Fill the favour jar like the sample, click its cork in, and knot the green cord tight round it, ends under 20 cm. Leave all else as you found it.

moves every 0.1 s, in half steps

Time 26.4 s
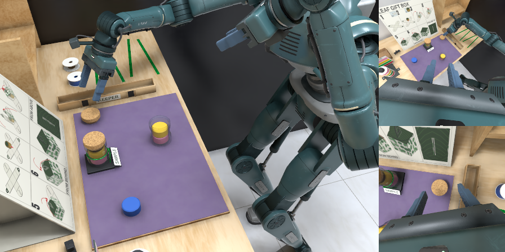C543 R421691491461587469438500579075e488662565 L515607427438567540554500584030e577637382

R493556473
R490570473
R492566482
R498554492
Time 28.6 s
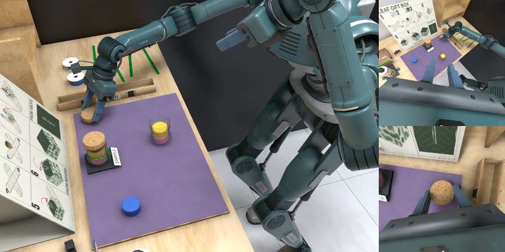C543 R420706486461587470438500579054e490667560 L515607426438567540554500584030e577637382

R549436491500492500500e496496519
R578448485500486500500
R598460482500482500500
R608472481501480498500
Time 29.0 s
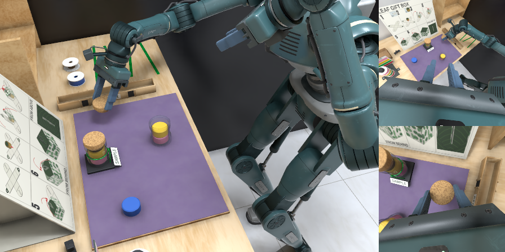C543 R434694484463587466432500573054e489668565 L515607426438567540554500584030e577637382

R612478481501480498500
R610478480501480498500
R610478480501480498500
R610476480501480498500
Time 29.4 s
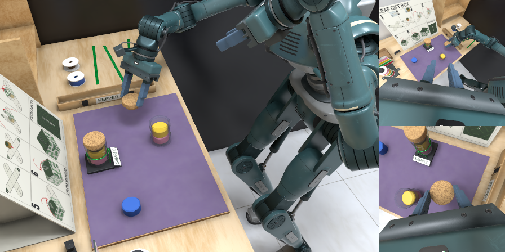C543 R457689480469587462422499563054e490670569 L515607426438567540554500584030e577637382

R610478480501480498500
R605480482501482498500
R590482485499484497500e504510481
R569484489498488499500
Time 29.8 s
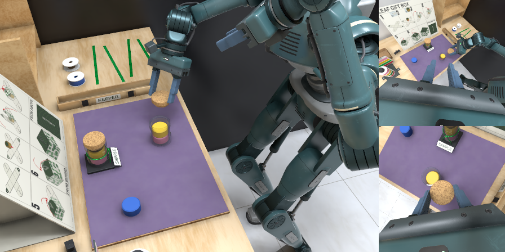C543 R478684477474587458415500552054e491671567 L515607426438567540554500584030e577637382

R539492492
hold
hold
hold
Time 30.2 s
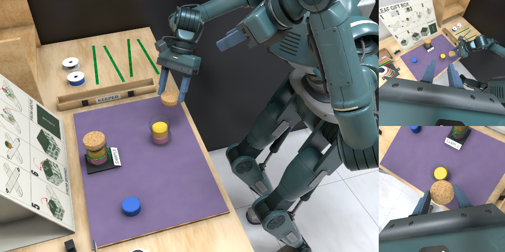C543 R483683476475587457413500550054e491672565 L515607426438567540554500584030e577637382

R500500500
R498500496
R486504476
R472510452
R464518438
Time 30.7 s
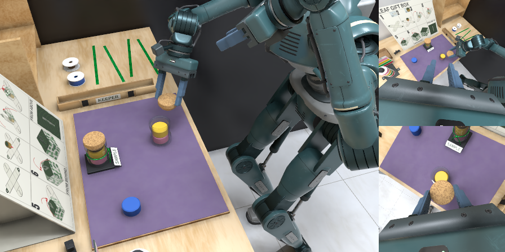C543 R480684471476587457413500550054e491671561 L515607427438567540554500584030e577637382

R462522437
R476524458
R489524482
R498526496
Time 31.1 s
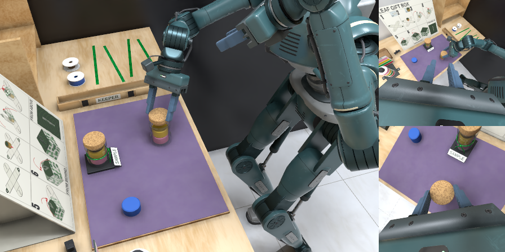C543 R475689462475587457413500550054e492671555 L515607426438567540554500584030e577637382

R498524499
R500516500
hold
R501504503503498499500
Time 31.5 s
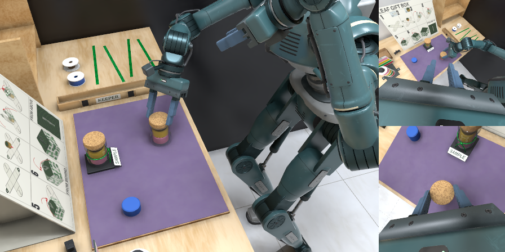C543 R475692462475586456413500550054e492672555 L515607427438567540554500584030e577637382

hold
R500504500 L500500500
R500504500500500500515
R502502501
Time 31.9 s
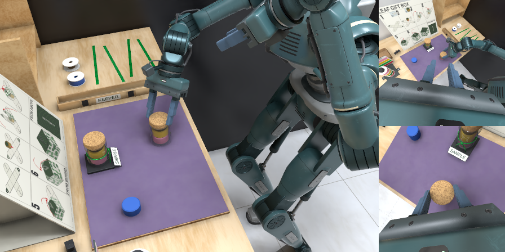C543 R475692462476587457413500549056e492672555 L515607427438567540554500584030e577637382

R502498501
R502486501
R501476498
R499474497
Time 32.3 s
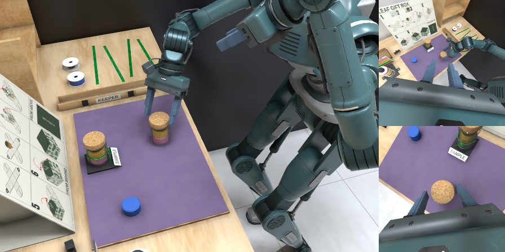C543 R475690462476587457413500549069e492671555 L515607427438567540554500584030e577637382

R498476496500500500492
R498484496
R499490497
hold
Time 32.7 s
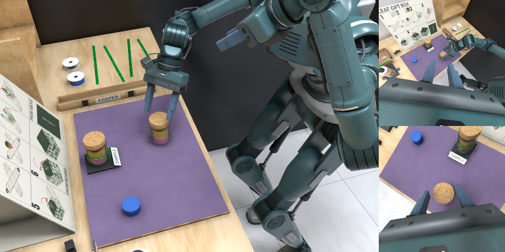C543 R475686461476587457413500549061e491669554 L515607427438567540554500584030e577637382

hold
R500500500500500500463
hold
hold
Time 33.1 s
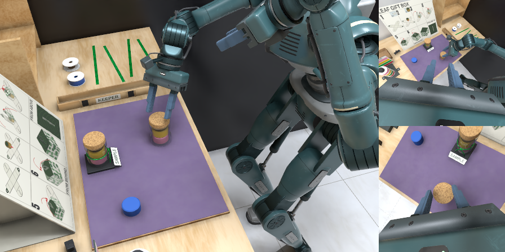C543 R475686461476587457413500549043e491669553 L515607427438567540554500584030e577637382

hold
hold
hold
R500502500
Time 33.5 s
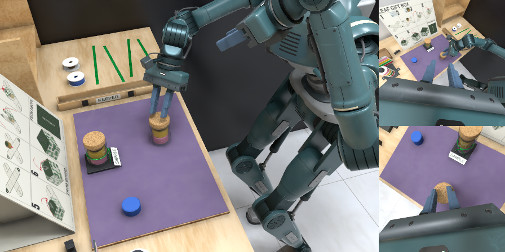C543 R475686461476587457413500549024e491669553 L515607427438567540554500584030e577637382

R500510500
R499518502
R499522502
R500522500
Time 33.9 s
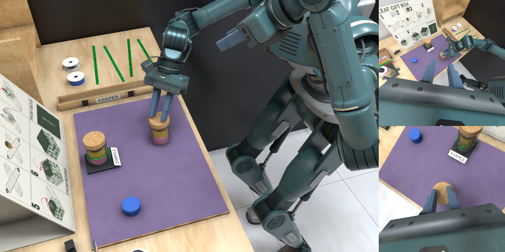C543 R475689461475587456413500549024e491670554 L515607427438567540554500584030e577637382

R500524500
R500532500
R500542500
R500548500
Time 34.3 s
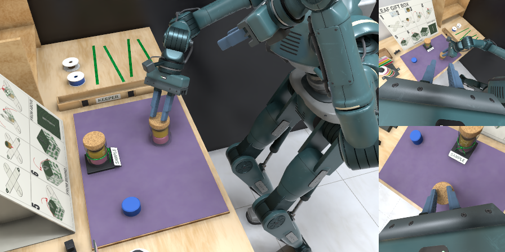C543 R475689461474585454413500549024e492671555 L516607427437567540554501584030e577637382

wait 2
R500548500
hold
R500544500
R502526501
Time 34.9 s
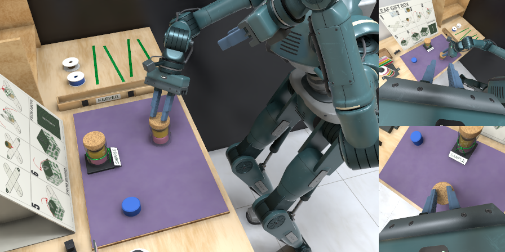C543 R475689461474585454413500549024e492672556 L516607427437567540554501584030e577637382

R502502504
R504474509
R507450520501496498500
R516442544490486501500e495498545
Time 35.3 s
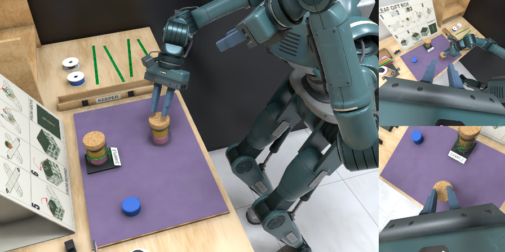C543 R476684463476586456413500548024e490668555 L515607426438567540554500584030e577637382

R521456568482476503500
R526466584476470505500
R527468589476468505500
R531470591476468505500
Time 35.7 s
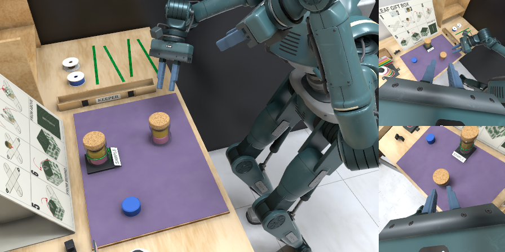C543 R481675480483578439405503530024e492673576 L515607427438567540554500584030e577637382

R532472590476468505500
R532480585476468505500
R533488579476470505500
R534500573476470505500
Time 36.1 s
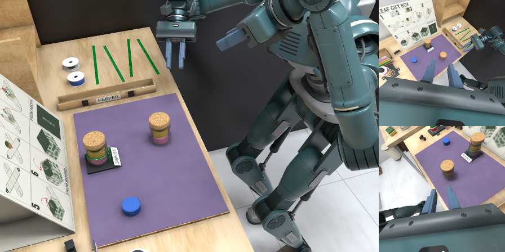C543 R487671498496566425400503508024e502676600 L515607427438567540555500584030e577637382

R536512567478470506500e574520588
R541532565482474503500
R548552565488478500500
R551572557494484499500
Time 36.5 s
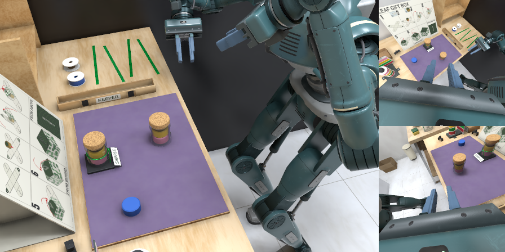C543 R496677512509555417401500489024e519679619 L515607427438567540555500584030e577637382

R551588543496488500500
R548598532496488500500
R545602526497488498500
R540604527498490499500
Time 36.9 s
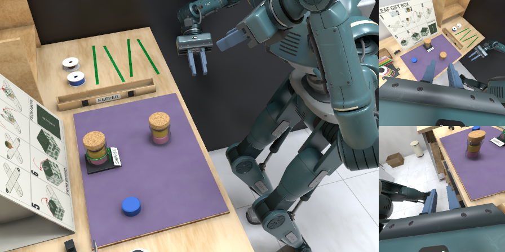C543 R506696519517552416402500480024e535679629 L515607427438567540554500584030e577637382

R538604531498492499497
R532604537500496500497
R525604540500504500496e560506512
R517602547505518499500
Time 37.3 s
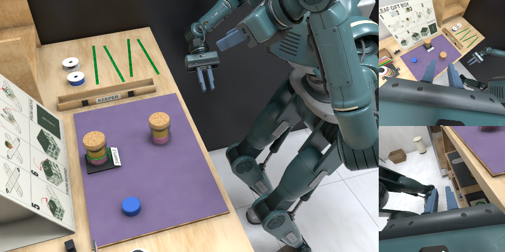C543 R513718527519551416402500478019e547679632 L515607427438567540554500584030e577637382

R510602552508530498497
R502600557510534499500
R500600560510534499496
R496598563510534499500
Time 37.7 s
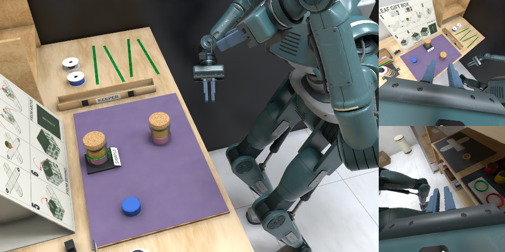C543 R514739538500556417400502501012e560678635 L515607427438567540554500584030e577637382

R494596566510534499497
R492594567510534499500
R494594566510534499500
R494594566510534499500
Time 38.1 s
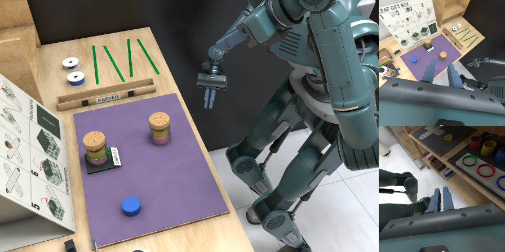C543 R513759552481561423404503526008e572682631 L515607427438567540554500584030e577637382

R493596568510534499492
R493594568510534499500
R494588563510532499500
R495574553508528498500
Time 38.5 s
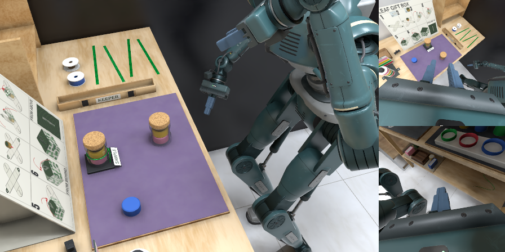C543 R511778566464566434413501549000e582691622 L515607427438567540554500584030e577637382

R497558542505522499500
R499532525
R499512509503504499500
hold
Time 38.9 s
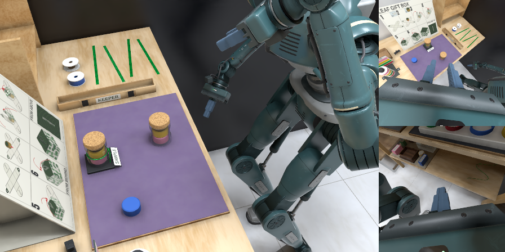C543 R511786572458568440418500557000e584695618 L515607427438567540554500584030e577637382

hold
hold
R501504498 L500506500
R501512498e504514498 L500514500e505512499
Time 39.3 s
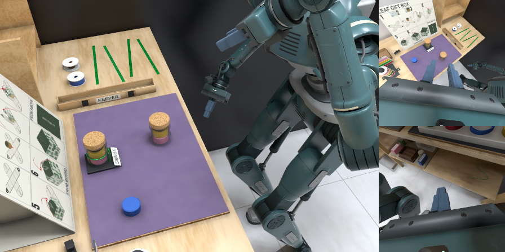C543 R511787572458569440418500557000e583695618 L515608427438567540554500584030e578637382

R500522500e504526498 L500522500e503522499
R500532500e502534501 L500532500e499534502
R500540500e500540500 L500540500e500540500
R500550500e499548497 L500548500e505548499
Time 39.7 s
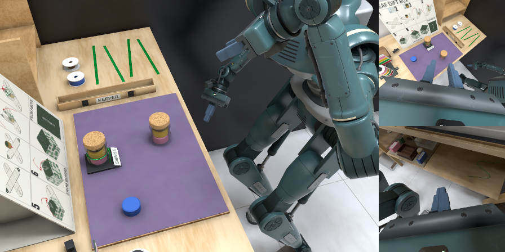C543 R511793572458568440418500557000e584702617 L515615426438567540554500584030e578643382

R500556500e498554492 L500554500e508552498
R500550500e499548495 L500550500e503550499
R500542500e498542499 L500544500e500544500
R499540502e500540500 L500542500e502542501
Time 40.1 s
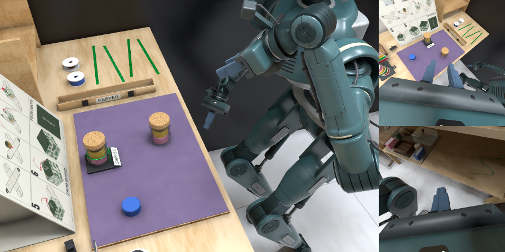C543 R511804572458568440418500557000e584712616 L515625427438567540554500584030e579654382

R500540500e499540502 L500540500e500540500
R500540500e500542500 L500540500e500540500
R500540500e499540502 L500540500e500540500
R500540500e499540502 L500540500e500540500
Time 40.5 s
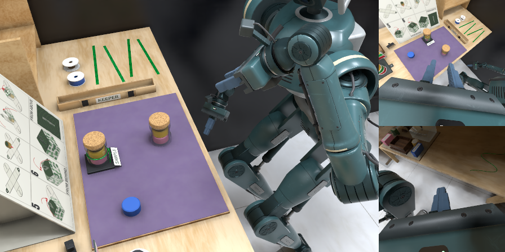C543 R511813572458568440418500557000e584721616 L515634427438567540554500584030e579662382

R500542500e500542500 L500542500e500542500
R500542500e500542500 L500540500e500542500
R500542500e501544498 L500542500e500544500
R500540500e500542500 L500540500e500542500
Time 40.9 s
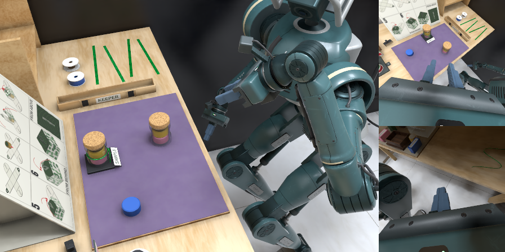C543 R511821572458568440418500557000e584729616 L515642427438567540554500584030e579671382

R500542500e500542500 L500544500e500544500
R500540500e499540502 L500540500e500542500
R500542500e499542502 L500540500e500542500
R500544500e500544500 L500544500e500544500
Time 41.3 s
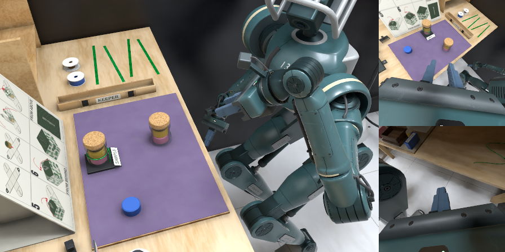C543 R511830572458568440418500557000e584738616 L515651427438567540554500584030e579680382

R500544500e500544500 L500544500e500546500
R500542500e500542500 L500542500e500544500
R500540500e499540502 L500540500e500542500
R500542500e500542500 L500542500e500542500
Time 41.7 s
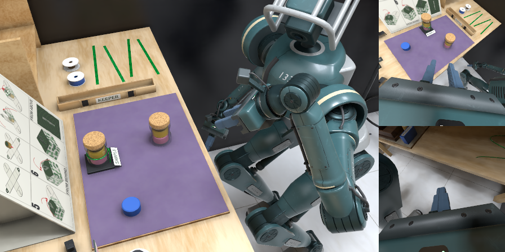C543 R511839572458568440418500557000e584747616 L515660427438567540554500584030e579689382

R500540500e500542500 L500542500e500542500
R500538500e501540503 L500538500e497540501
R500534500e500536507 L500532500e493536500
R500526500e502528508 L500524500e492530502
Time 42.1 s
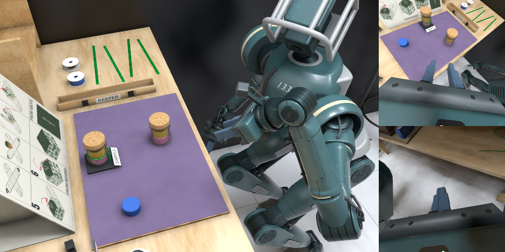C543 R511847572458568440418500557000e584756617 L515669426438567540554500584030e579697382

R500514500e501516505 L500514500e495518501
Re500506500 L500506500
hold
R500502500
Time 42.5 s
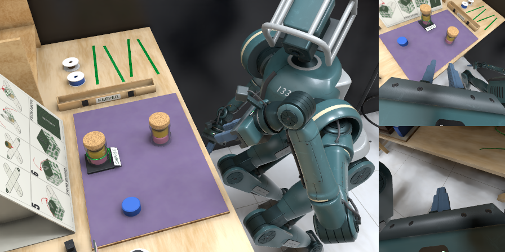C543 R511849572458568440418500557000e584758618 L515670426438567540554500584030e578699382

hold
hold
R484502504500514500500
R467502509501530498500
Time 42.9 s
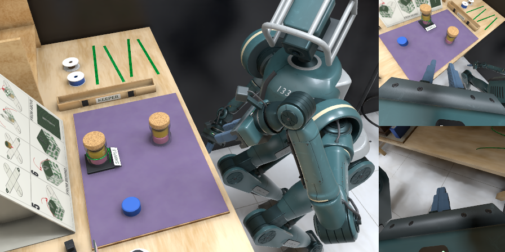C543 R509849572454569443422500563000e584758617 L515670426438567540554500584030e578699382

R460502509500536496500
R457502510500536496500
R460502509502534497500
R461500503501530498500
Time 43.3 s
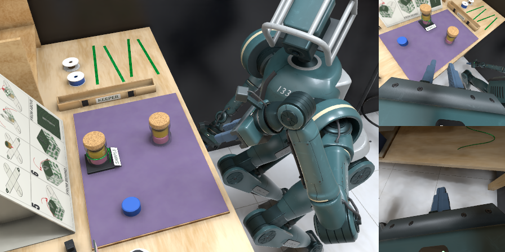C543 R500850574444571457440501580000e578757620 L515670426438567540554500584030e578699382

R464498507501530498500
R462500515502534497500
R463504520503536495500
R464504511502536497500
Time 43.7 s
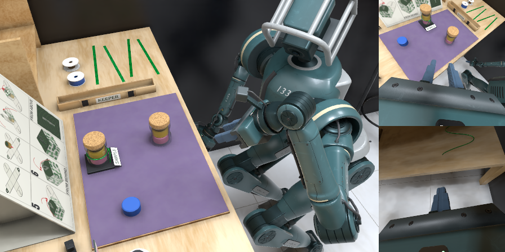C543 R492850576437572472462502592000e559752627 L515670426438567540554500584030e578699382

R463504509502536497500
R461504508502536497500
R462504506501536494500
R463504504501536494500
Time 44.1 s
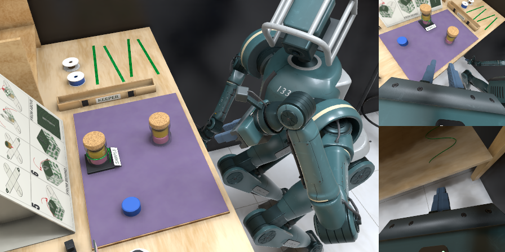C543 R484851578434575490487502599000e553755624 L515670426438567540554500584030e578699382

R461504503502536497500
R463506504502538497500
R453508501502532497500
R435512497501520498500
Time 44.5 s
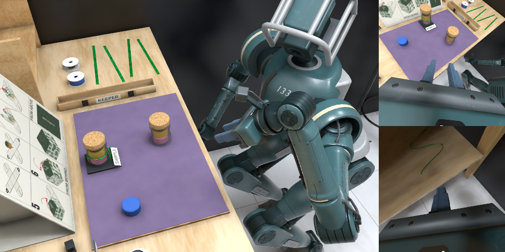C543 R475852578436576507511500599000e549761617 L515670426438567540554500584030e578699382

R417518492500510500500
R409522485
R416522482
R432518482
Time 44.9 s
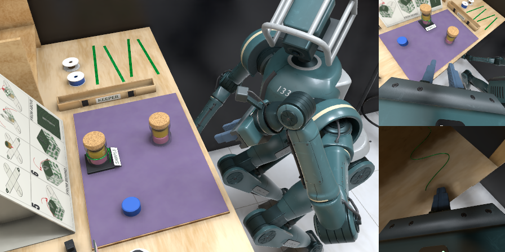C543 R457857575436576509514500599000e538766606 L515670426438567540554500584030e578699382

R457512487
R481506494
hold
hold
hold
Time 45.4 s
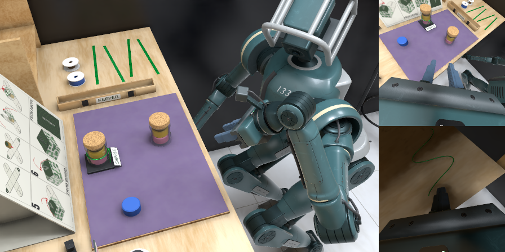C543 R453858574436576509514500599000e534767601 L515670426438567540554500584030e578699382

R477508503
R454516508
R438524508
R440528507
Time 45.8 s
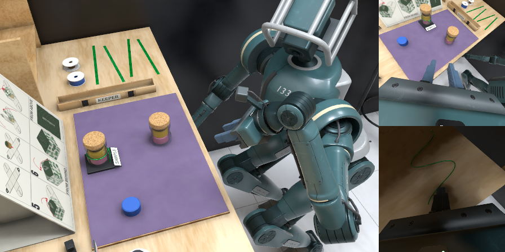C543 R445862575436576509514500599000e528768594 L515670426438567540554500584030e578699382

R459530504
R482528503
R496520502
hold
